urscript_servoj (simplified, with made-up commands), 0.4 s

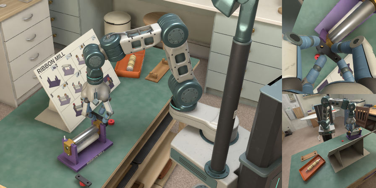R joints -19 -43 8 103 0 69 53, 381 364 144, 0 0 -100, 99 15 0, 62, tips 0 -40 157, 20 0 151, 0 41 157, -21 0 151. Torso joints 509. Base. Camera -579 1028 1090, 59 -55 -59, -67 -74 2
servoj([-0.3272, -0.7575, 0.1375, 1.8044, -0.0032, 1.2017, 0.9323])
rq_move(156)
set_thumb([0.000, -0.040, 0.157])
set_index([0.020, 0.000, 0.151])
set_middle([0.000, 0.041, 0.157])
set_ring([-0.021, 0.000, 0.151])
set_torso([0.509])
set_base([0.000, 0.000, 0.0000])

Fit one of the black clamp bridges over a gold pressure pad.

servoj([-0.3221, -0.7671, 0.1325, 1.8329, -0.0037, 1.1778, 0.9373])
rq_move(180)
set_thumb([0.000, -0.028, 0.154])
set_index([0.023, 0.000, 0.152])
set_middle([0.000, 0.022, 0.151])
set_ring([-0.024, 0.000, 0.153])
